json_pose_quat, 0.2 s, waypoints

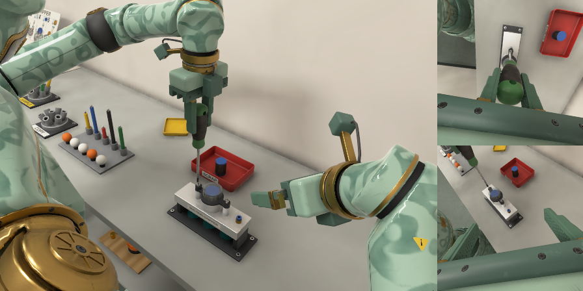R 431 -260 269, 25 71 -66, 94 -33 0, 110. L 428 -26 285, 0 0 -100, 100 10 0, 32. Base. Camera 80 -455 614, 57 60 -57, 75 -66 5
{"right": {"position": [0.431, -0.260, 0.269], "rotation": [0.239, -0.744, -0.526, -0.336], "gripper": 0.110}, "left": {"position": [0.428, -0.026, 0.285], "rotation": [0.000, 0.672, 0.740, 0.001], "gripper": 0.032}, "base": [0.000, 0.000, 0.000]}

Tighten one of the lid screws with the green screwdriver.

{"left": {"position": [0.428, -0.026, 0.283], "rotation": [0.000, 0.673, 0.740, 0.001], "gripper": 0.022}}
